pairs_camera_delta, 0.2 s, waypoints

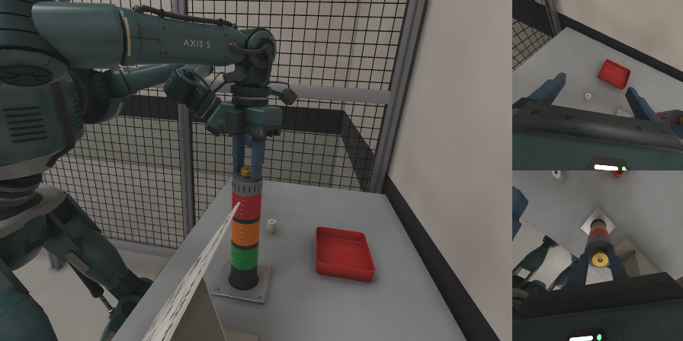R -17 -3 532, -5 93 35, 72 28 -64, 36. L -5 -76 696, 78 54 31, 11 37 -92, 110. Base. Camera 1217, 5 -93 -36

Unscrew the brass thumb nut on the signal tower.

R: position x=+1 y=-2 z=-6 rotation rx=+2.3 ry=-31.4 rz=-12.5 grip=-35 | L: position x=-1 y=+0 z=+0 rotation rx=-0.5 ry=-0.5 rz=-0.2 | base forward=+0 left=+0 turn_left=+0.0
